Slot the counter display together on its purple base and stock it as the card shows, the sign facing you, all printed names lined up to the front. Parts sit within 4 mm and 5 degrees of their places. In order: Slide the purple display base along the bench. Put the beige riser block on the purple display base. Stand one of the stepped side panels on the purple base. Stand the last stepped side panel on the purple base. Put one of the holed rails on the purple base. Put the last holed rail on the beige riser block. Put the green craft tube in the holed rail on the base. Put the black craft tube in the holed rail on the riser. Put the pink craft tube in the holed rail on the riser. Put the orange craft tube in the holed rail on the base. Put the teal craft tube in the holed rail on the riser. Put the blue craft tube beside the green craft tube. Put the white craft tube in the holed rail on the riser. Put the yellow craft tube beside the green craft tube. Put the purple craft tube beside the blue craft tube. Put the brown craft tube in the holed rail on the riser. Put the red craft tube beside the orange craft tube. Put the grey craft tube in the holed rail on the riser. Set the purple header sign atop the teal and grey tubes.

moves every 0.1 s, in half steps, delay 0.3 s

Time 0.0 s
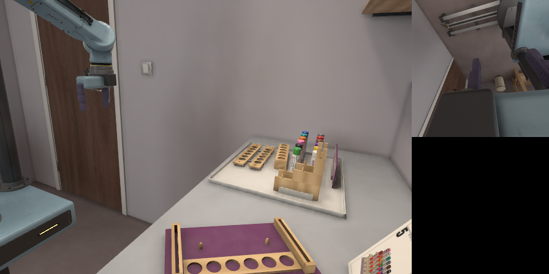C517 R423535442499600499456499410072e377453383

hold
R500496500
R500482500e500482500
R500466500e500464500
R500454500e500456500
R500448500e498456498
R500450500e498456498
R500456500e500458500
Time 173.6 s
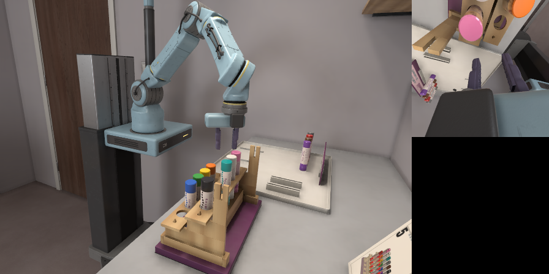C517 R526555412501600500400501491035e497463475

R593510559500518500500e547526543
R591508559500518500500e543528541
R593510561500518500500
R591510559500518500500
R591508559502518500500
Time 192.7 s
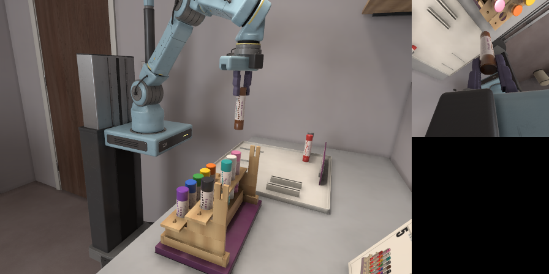C517 R528517413500600500417500444025e488452483

R455520413500516500500
R476548416500516500500
R490566419498514500500
R502574424498514500500
R506578425500514500500
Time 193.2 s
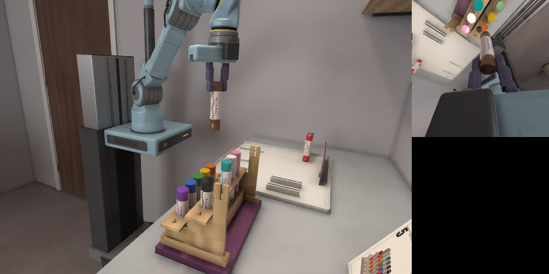C517 R512515391500600501409500458025e483458469

R507576429500514498500
R505572433498514498500
R504554450498510500500
R506534469500506500500
R503514486
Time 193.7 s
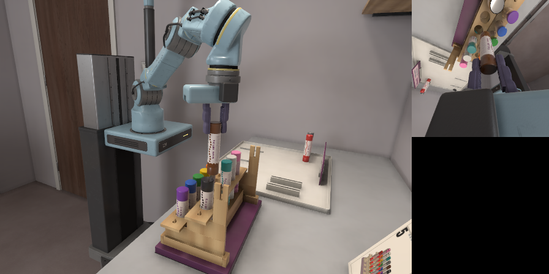C517 R512536371500600501404500471025e486480449

hold
hold
hold
hold
hold
hold
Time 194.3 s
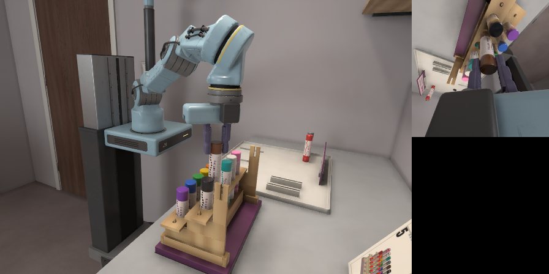C517 R513542365500600500403500475025e484494441

R498504504492500497500
R497506510483500493500
R497504514481500493500
R499510508488502497500e512464531
R498512506
R497508508498500500500
R497504510500498500500
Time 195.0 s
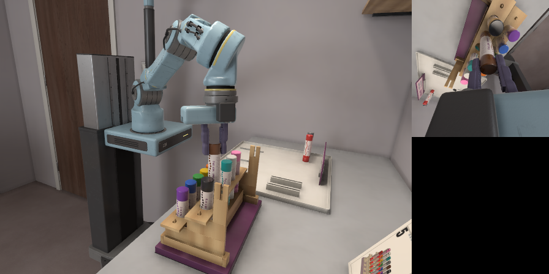C517 R512544367504599490403501475025e486482448

R502508500506500502500
R503516490512500505500
R505528484517500507500
R505536486514500505500
R501544492508500501500
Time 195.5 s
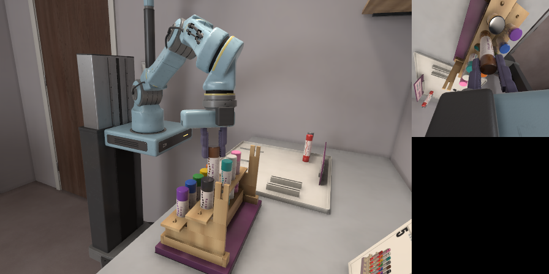C517 R512546367503600492403501475025e487481450

R500544498
R500530500
R500518500
R500510500
hold
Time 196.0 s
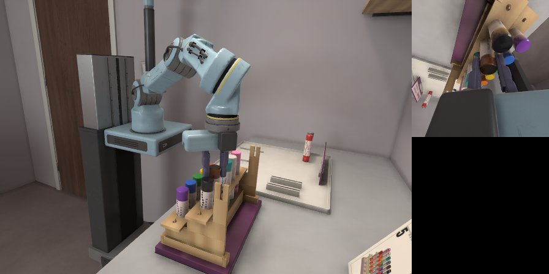C517 R512557365500600500403500475025e487495442

R500502500
hold
hold
R500500500500500500515
R500500500500500500508
hold
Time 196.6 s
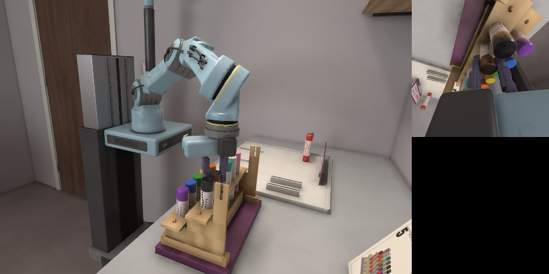C517 R512559365500600500403500475025e487496442

hold
hold
hold
R502496500
R504488502
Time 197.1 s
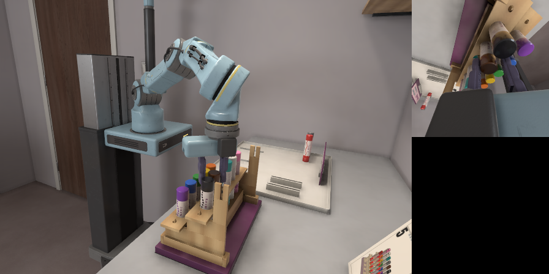C517 R512559365500600500403500475033e487496442

R504470502
R504452506500500500505
R510460529
R521476559498500500500
R528484576498500500497
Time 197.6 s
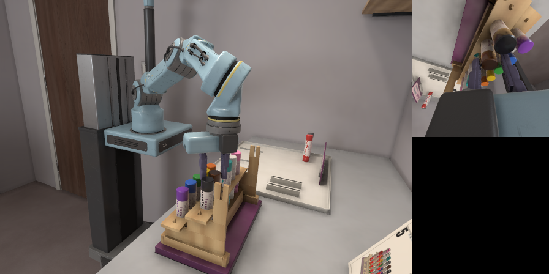C517 R513555365500600500403500475033e487495442

R531482588498500500500
R537484593498500500500
R545488593498500500500
R551496588498500500500
R557500586
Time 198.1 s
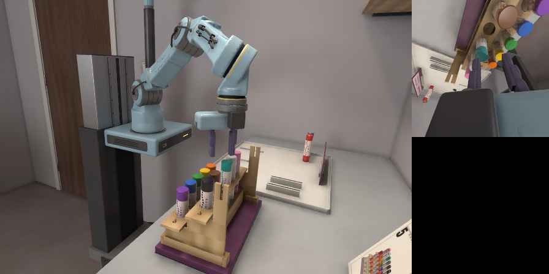C517 R519548381501600499403500475035e492476457

R563504583498500500500e533480564
R568510579e537490559
R572512577498500498500e534496554
R572514575498500498500
R572514577
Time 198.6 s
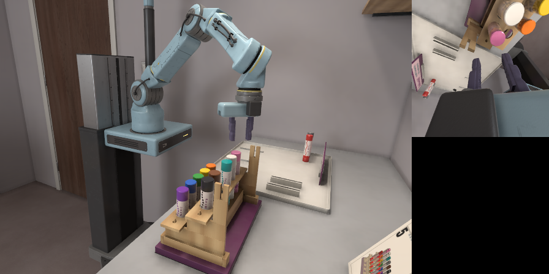C517 R533547406501600496403500475035e500465476

R572514577498500500500
R572514577
R570514575498500498500
R572514575498500498500
R572514575498502500500
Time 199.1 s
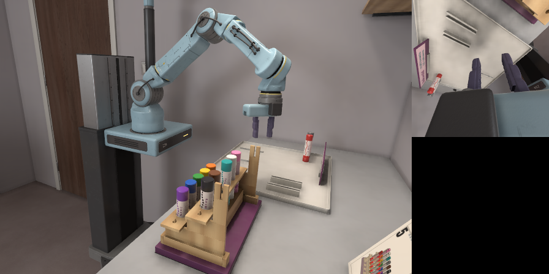C517 R553550427502600494403500475035e509465490

R572514575498502500500
R572514577498500498500
R572514577
R570514575498500500500
R572514577498500500500
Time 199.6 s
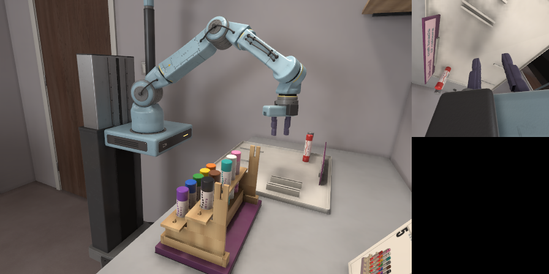C517 R573554447502600492403500477035e518470503

R570514575498500498500
R572514577498500498500
R572514575498500498500
R570514575498500498500
R565512569498500498500
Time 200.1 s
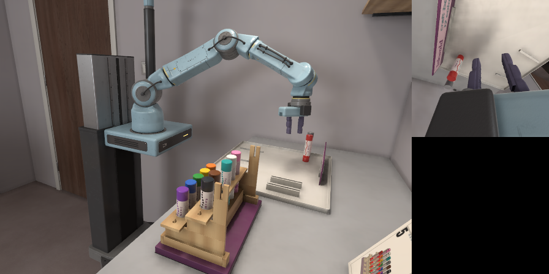C517 R593558468502599489403500477035e526480514

R559510562
R541508543498500500500
R526506528
hold
hold
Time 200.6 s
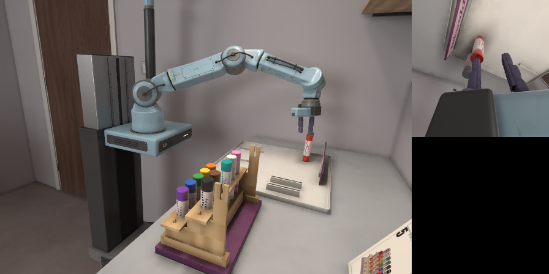C517 R612561488503599487403500477035e534495521

hold
hold
hold
R500500500
hold
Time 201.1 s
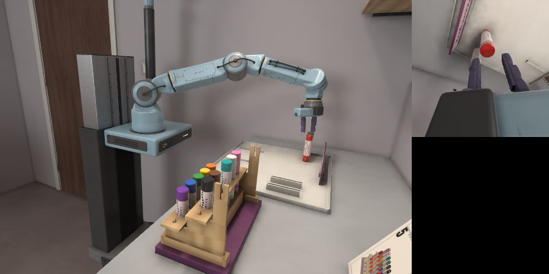C517 R615562492503599486403500477035e536500521

hold
R503504488
R506508479
R505520484
R502526494
R500526500
R498524500
R498518500
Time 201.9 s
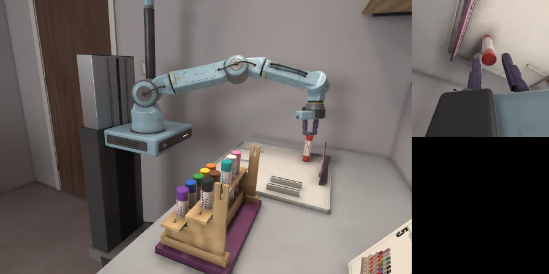C517 R616565489503599486403500477035e537503519

R498512500
hold
hold
hold
R500500500502500500465
